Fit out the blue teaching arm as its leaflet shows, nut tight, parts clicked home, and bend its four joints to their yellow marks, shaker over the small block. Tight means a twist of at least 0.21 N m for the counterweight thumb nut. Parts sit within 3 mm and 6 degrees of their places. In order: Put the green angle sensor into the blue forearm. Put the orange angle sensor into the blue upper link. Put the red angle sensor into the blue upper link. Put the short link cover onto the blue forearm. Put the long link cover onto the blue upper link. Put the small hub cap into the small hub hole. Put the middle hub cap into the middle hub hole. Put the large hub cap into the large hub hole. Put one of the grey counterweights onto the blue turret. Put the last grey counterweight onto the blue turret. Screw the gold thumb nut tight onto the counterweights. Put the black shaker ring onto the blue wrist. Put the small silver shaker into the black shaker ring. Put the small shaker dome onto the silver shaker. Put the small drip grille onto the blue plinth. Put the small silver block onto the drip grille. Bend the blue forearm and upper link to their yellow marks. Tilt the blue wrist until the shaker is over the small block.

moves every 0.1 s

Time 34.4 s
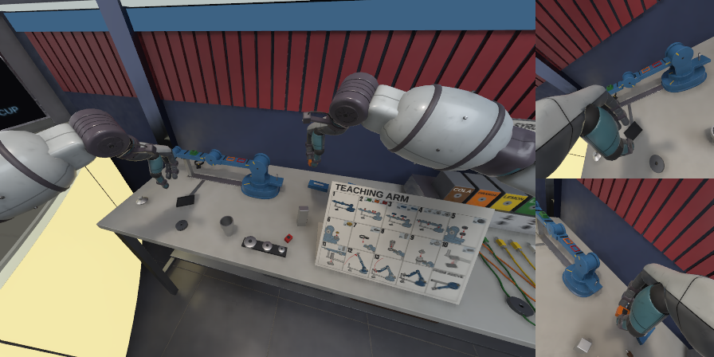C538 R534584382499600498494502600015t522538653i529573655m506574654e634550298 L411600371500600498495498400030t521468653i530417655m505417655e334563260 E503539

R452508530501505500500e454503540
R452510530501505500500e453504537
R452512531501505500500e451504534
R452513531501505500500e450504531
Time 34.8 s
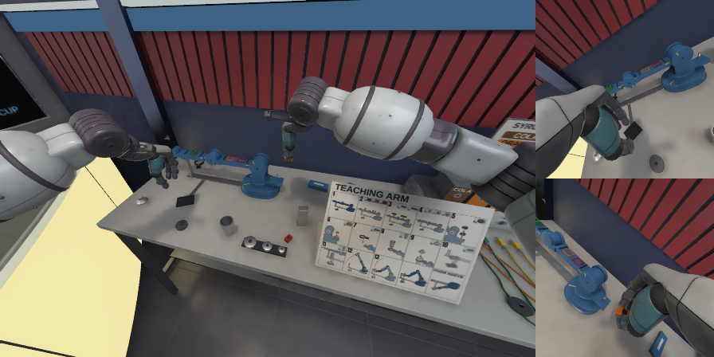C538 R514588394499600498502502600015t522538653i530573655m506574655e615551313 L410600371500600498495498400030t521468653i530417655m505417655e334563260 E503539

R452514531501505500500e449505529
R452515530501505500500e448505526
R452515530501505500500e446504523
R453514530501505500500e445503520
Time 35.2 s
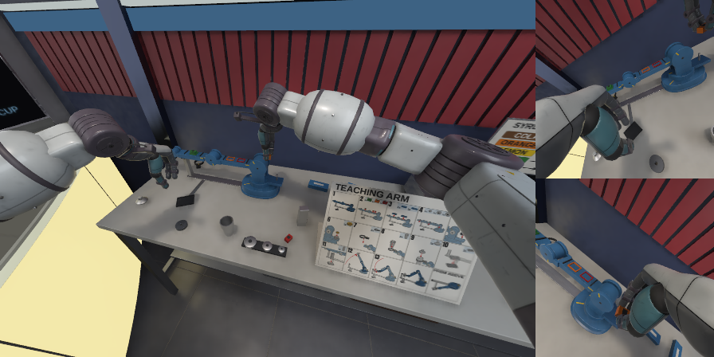C538 R494594407499600498509502600015t522538653i530573655m506574655e593553324 L410599371500600498495498400030t521468653i530417655m505417655e334562260 E503539

R453515530501505500500e443504517
R453516530501505500500e441504515
R452514531502505500500e439502512
R453515531502505500500e437502509
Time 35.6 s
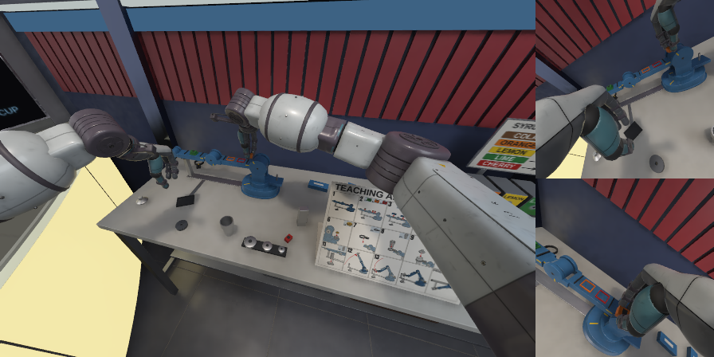C538 R474600419499600498517503599015t522538653i530573655m506574655e568554331 L410600371500600498495498400030t521468653i530417655m505417655e334563260 E503539

R455514530501505500500e436501505
R458513527501504500500e437500502
R466512522502503500500e448494500
R475509517502502500500e461489498
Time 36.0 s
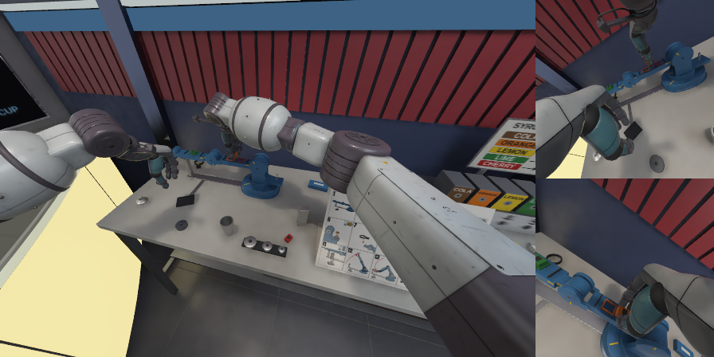C538 R457606430499600497523503597015t522538653i530573655m506574655e542553332 L411600371500600498495498400030t521468653i530417655m505417655e334562260 E503539

R486506512502502500500
R492507507
R496510505501501500500
R498511504
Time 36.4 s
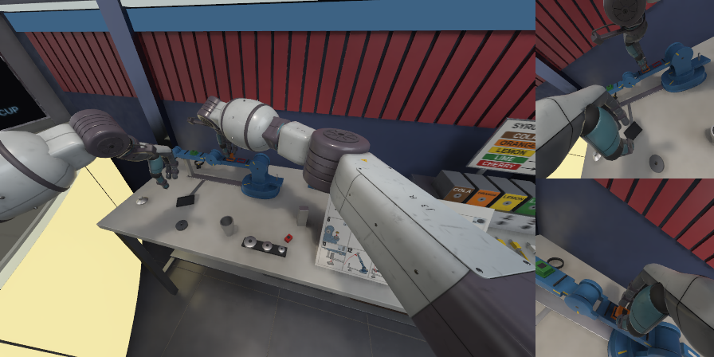C538 R452609434499600499525502597015t522538653i530573655m506574655e532552331 L410600372500600498495498400030t521468653i530417655m505417655e334563260 E503539

R498508502
hold
hold
hold
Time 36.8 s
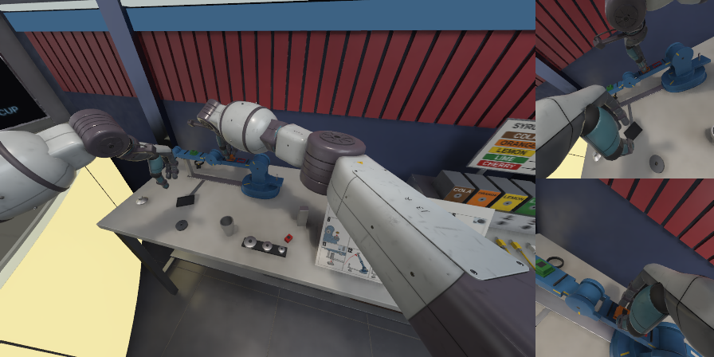C538 R451611434499600499525501597015t522538653i530573655m506574655e532553331 L411600371500600498495498400030t521468653i530417655m505417655e334562260 E503539

R501501500
R502502500501501500500
R503504500
R503504500500501499500
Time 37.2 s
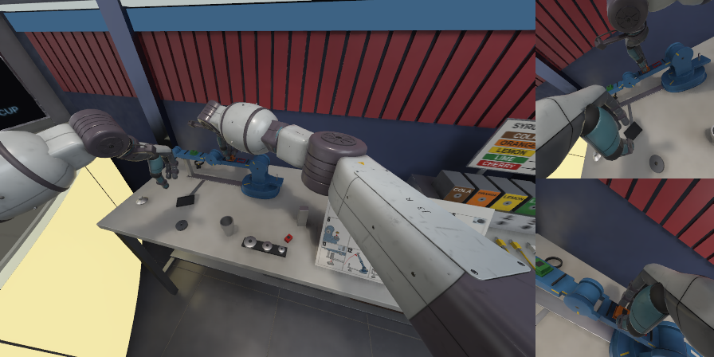C538 R452612434499600500526500597015t522538653i530573655m506574655e533554331 L410600371500600498495498400030t521468653i530417655m505417655e334562260 E503539

R502504500500501499500
R500504500
R500505500
R500505500
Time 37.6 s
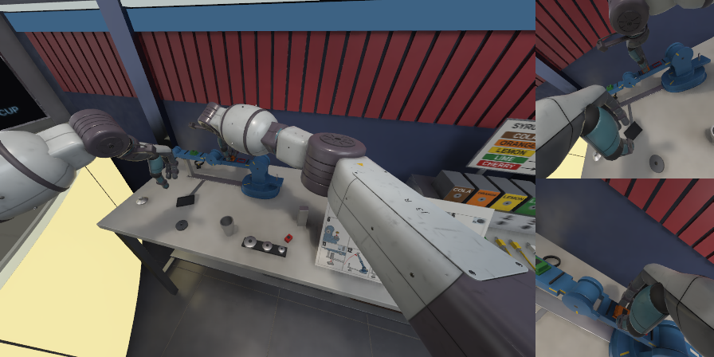C538 R453613434500600500527500596015t522538653i530573655m506574655e532554331 L410600372500600498495498400030t521468653i530417655m505417655e334563260 E503539

R500506501
R500508501
R500509500
R501510500
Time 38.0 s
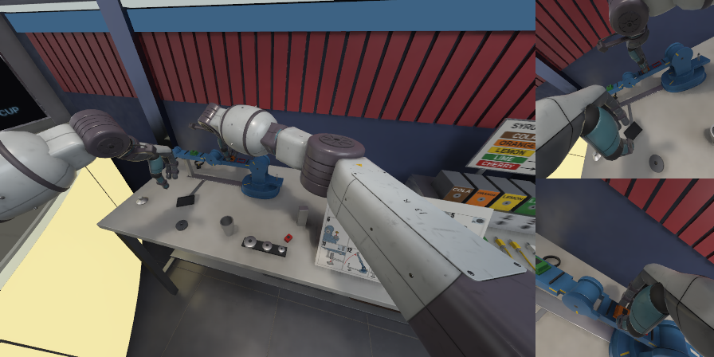C538 R452613435500600500527500596015t522538653i530572655m506574654e532555331 L410600372500600498495498400030t521468653i530417655m505417655e334563260 E503539

R501511501
R500513501
R500514500
R500502501 L500501502
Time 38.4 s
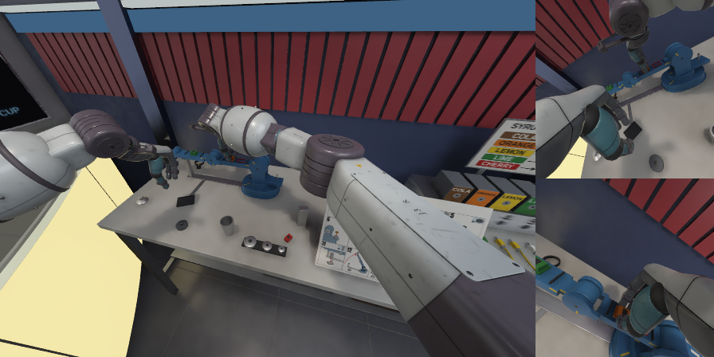C538 R452613435500600501527499596015t522537653i530572655m506574654e531555331 L410600372500600498495498400030t521468653i530417655m505417655e334563261 E503539

hold
hold
hold
hold
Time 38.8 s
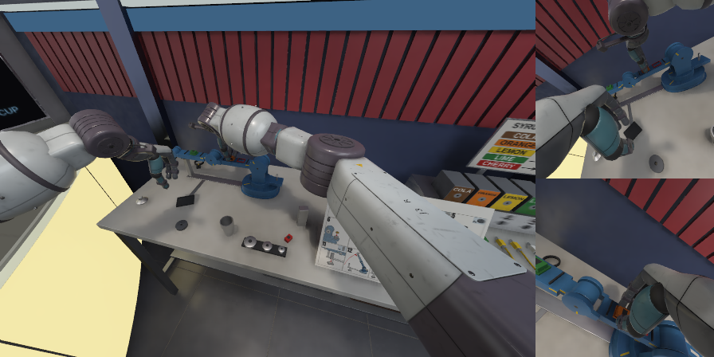C538 R452613435500600500527500596015t522537653i530572655m506573654e532555331 L411600371500600498495498400030t521468653i530417655m505417655e334563260 E503539

hold
R500501501
hold
hold
hold
R500500500
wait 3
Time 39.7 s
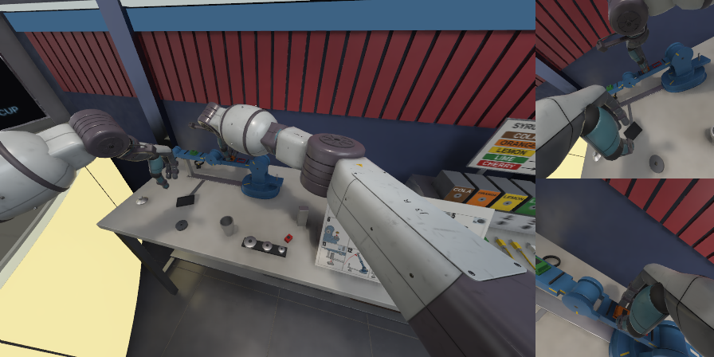C538 R453613434500600500527500596016t521537653i530572655m506573654e532555331 L411600371500600498495498400030t521468653i530417655m505417655e334563260 E503539

Ri500492497m500496498
R500501500t501507499i500496499m500498499
R500502500t500499500i499500500m501500500 L500501500
R501502500i500501500m500501500
Rm500501500
Rt500499500i500501500m500501500
Rt500499500i500502500m500502500
Rt500495500i500506500m500506500
Rt500494500i500512499m500508500
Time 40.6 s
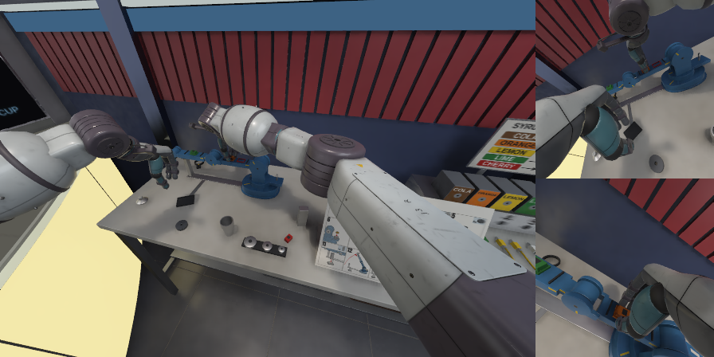C538 R453613434500600500527500596023t521533653i529575655m506577654e532555331 L411600371500600498495498400030t521468653i530417655m505417655e334563260 E503539

Rt500496500i500512499
Rt500499500i500505500
Rt500502500i500499501
Rt500503500
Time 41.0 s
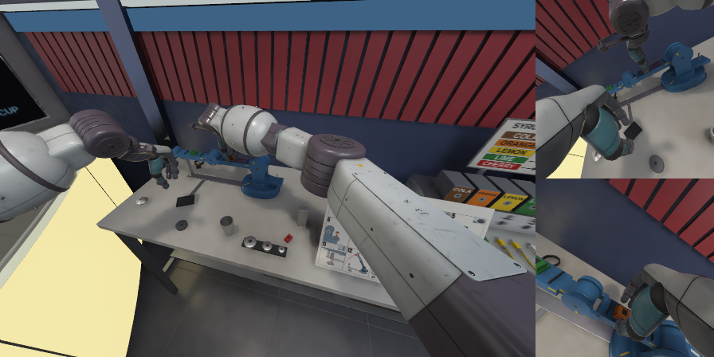C538 R453613434500600500527500596034t521530653i529585655m506583655e532555331 L411600371500600498495498400030t521468653i530417655m505417655e334563260 E503539

Rt500503500
hold
R500495498
R501488496500499500500
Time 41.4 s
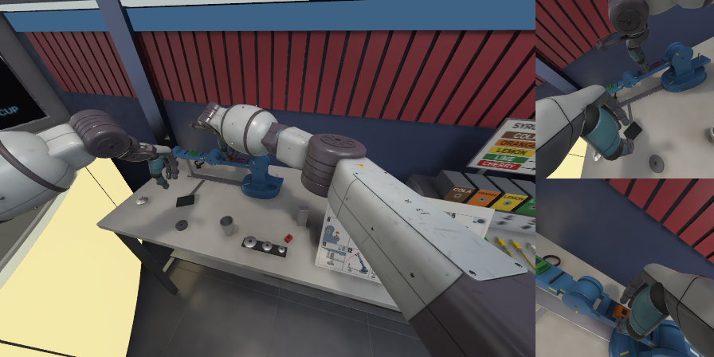C538 R453612434500600500527500596030t522533653i529583655m506583655e532555331 L411600371500600498495498400030t521468653i530417655m505417655e334563260 E503539

R503484493500498500500t500498500i500502500m500502500
R505486488500497500500
R508491481499495500500
R510494475499493500500
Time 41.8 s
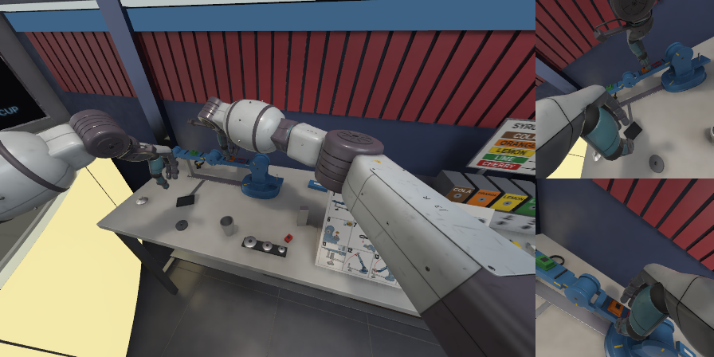C538 R455607428500600500521500598034t521531653i529585655m506585655e541553332 L411600371500600498495498400030t521468653i530417655m505417655e334563260 E503539

R513496466499491500500e546500501
R517495456499489500500e555500499
R521495449499487500500e560501496
R524498446498485500500e560504493
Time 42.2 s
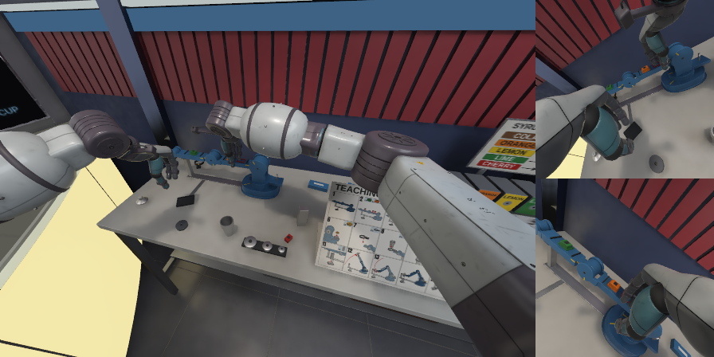C538 R462605410501600501505499600034t521531653i529585655m506585655e562554332 L411600371500600498495498400030t521468653i530417655m505417655e334563260 E503539

R526502447498484500500e559505490
R529507450498484500500e558507487
R533513453498485500500e557510483
R536517456498485500500e556511480
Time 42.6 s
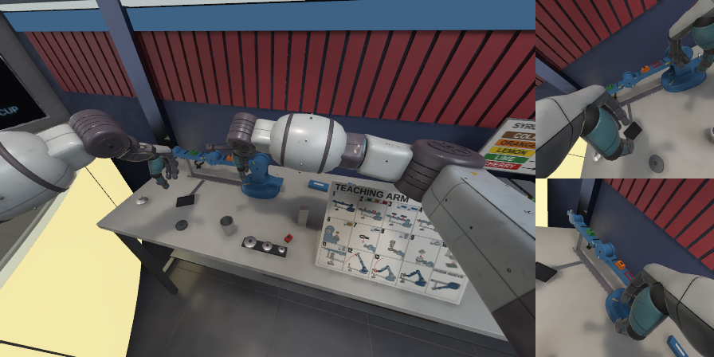C538 R475608389501600501483499599034t521531653i529585655m506585655e586556326 L411600371500600498495499400030t521468653i530417655m505417655e334563260 E503539

R537522460498485500500e555512477
R539528464498485500500e554513474
R540529467498485501500e552513471
R540530468498485501500e551512468
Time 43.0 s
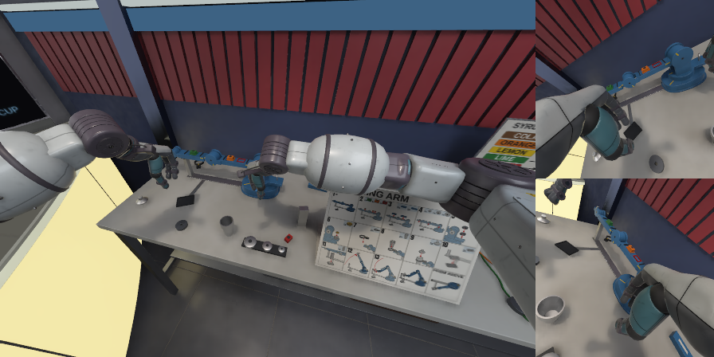C538 R490618374500600500462500593034t521531653i529585655m506585655e608561316 L411600371500600498495498400030t521468653i530417655m505417655e334562260 E503539

R540531468498485500500e548511466
R540530468498486500500e546509464
R541531468499486500500e544507463
R540531468499486500500e542505462
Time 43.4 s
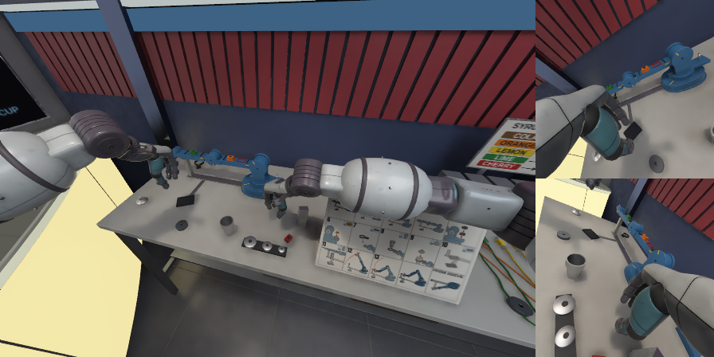C538 R507631361501600500444501583034t521531653i529585655m506585655e627565302 L411600371500600498495498400030t521468653i530417655m505417655e334562260 E503539

R536527472499487501500e536503464
R531523476499489501500e529500469
R524519482499491500500e521500477
R516516487499494500500
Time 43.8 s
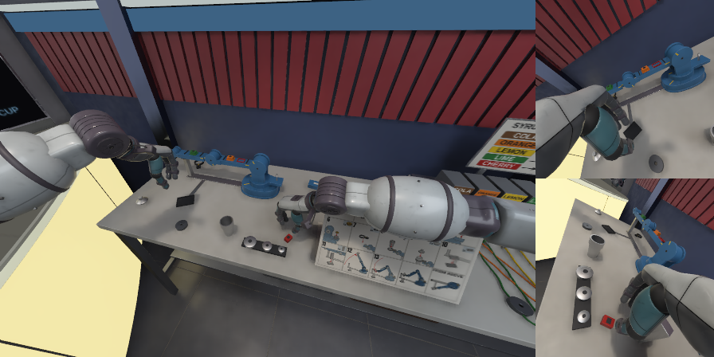C538 R518639352500600500432501574034t521531653i529585655m506585655e640566289 L410600371500600498495498400030t521468653i530417655m505417655e334562260 E503539

R510514493499496500500
R506515495
R503512498
hold
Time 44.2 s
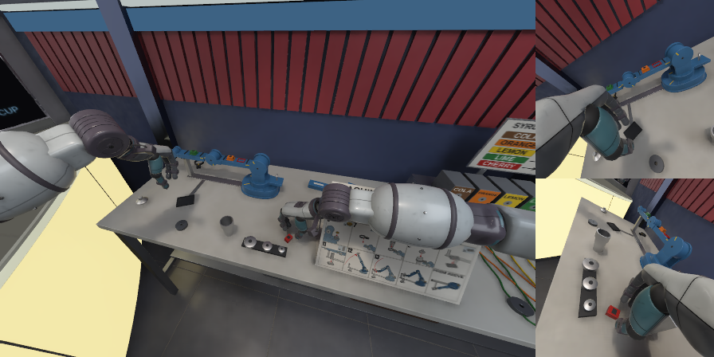C538 R520645350500600499431501572034t521531653i529585655m506585655e642567286 L411600371500600498495498400030t521468653i530417655m505417655e334562260 E503539

hold
hold
R500501499
R497504497500499500500
R494508495
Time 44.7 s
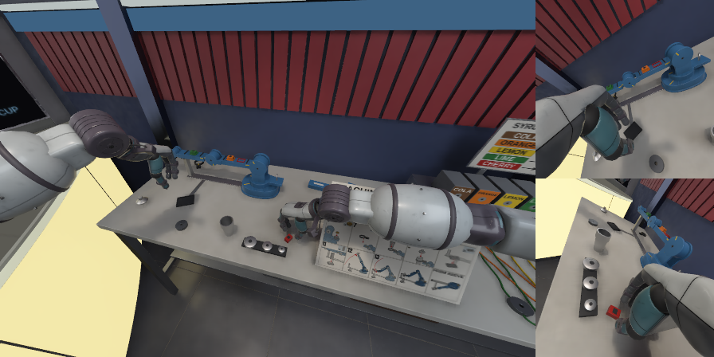C538 R520645350500600499430501572034t521531653i529585655m506585655e642568286 L411600371500600498495498400030t521468653i530417655m505417655e334563260 E503539

R493510495
R494511496500499500500
R496510497
R498510498
